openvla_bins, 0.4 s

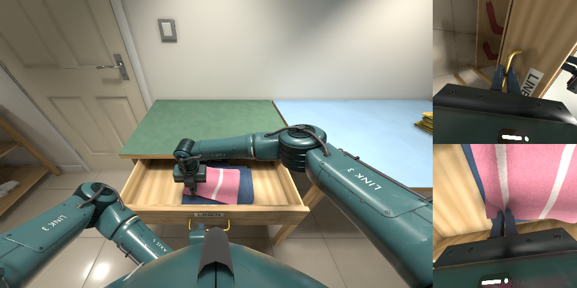R -91 173 595, -1 73 69, 100 0 1, 6. L -53 298 525, -1 -4 100, -1 -100 -5, 10. Base. Head 0 41. Camera 593, 0 -75 -66

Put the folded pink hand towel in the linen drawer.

127 130 130 128 128 128 30 128 128 128 128 128 128 0 128 128 128 128 128
